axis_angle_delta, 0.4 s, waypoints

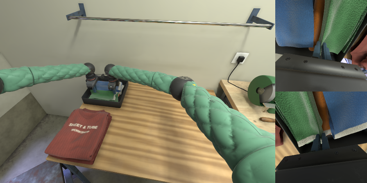R 905 188 857, 4 -1 -100, 99 -14 4, 7. L 923 350 855, 4 0 -100, -99 14 -4, 8. Base. Head 0 41. Camera 153 6 1532, 75 0 -67, 0 -100 0

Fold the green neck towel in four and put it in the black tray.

right position: 0.6 0.0 -0.2; rotation: 0.25 0.97 -0.01 0.8; gripper: 0.6
left position: 0.6 0.0 -0.1; rotation: -0.11 0.99 0.00 0.8; gripper: 0.5
base: 0.0 0.0 0.0
head: 0.2 0.1
